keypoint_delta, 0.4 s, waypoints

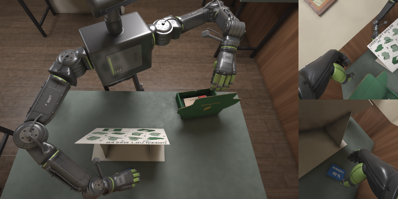R -106 879 27, 1 100 2, 95 -2 30, 77, tips 14 1 125, 21 93 125, 4 93 126, -13 93 122, -27 93 108. L 278 574 372, -8 94 -33, 22 34 92, 31, tips 15 -24 124, 21 -70 125, 4 -70 125, -13 -70 121, -27 -72 109. Base. Camera 1763, 1 89 46, 100 -1 0

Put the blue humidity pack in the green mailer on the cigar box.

R500592501499498498499500500t500500500i500500500m500500500r500500500l500501500 L500500500501501504499498496t500501500i500500500m500499499l500500500
